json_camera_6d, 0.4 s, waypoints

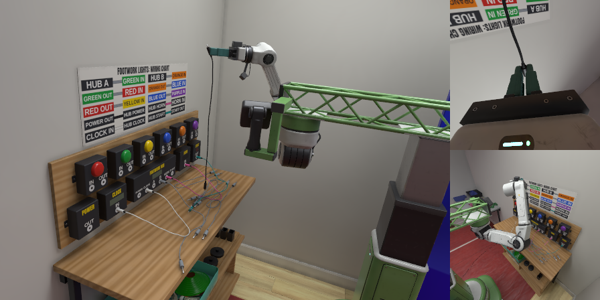R -49 -390 1180, -98 -2 -20, 19 34 -92, 11. Base. Camera 753, 9 -94 -33
{"arm": {"position": [-0.049, -0.390, 1.180], "rotation": [-0.085, 0.940, 0.331, 0.187, 0.341, -0.921], "gripper": 0.011}, "base": [0.000, 0.000, 0.000]}

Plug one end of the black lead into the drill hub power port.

{"arm": {"position": [-0.049, -0.390, 1.180], "rotation": [-0.085, 0.940, 0.331, 0.187, 0.342, -0.921], "gripper": 0.000}, "base": [0.000, 0.000, 0.000]}
